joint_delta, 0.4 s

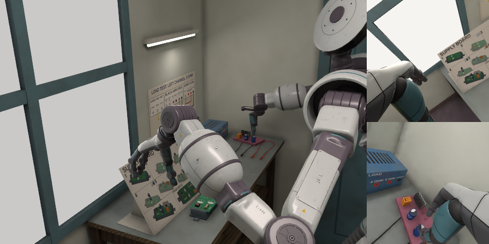R joints 61 70 -55 88 33 -71 89, 695 -689 96, 3 -6 -100, 46 -88 7, 18, tips 21 31 153, 23 85 155, 9 55 93. L joints 21 60 23 123 61 -89 18, 560 505 342, 0 0 -100, -100 0 0, 119, tips 21 14 152, 30 -130 154, 6 -130 154. Torso joints 495. Base. Camera -128 1399 905, 51 -80 -32, -85 -53 -3

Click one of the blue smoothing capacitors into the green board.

R497494498492494502499499t500500500i500500500m500500500 L500500499500500500500500 B500500500
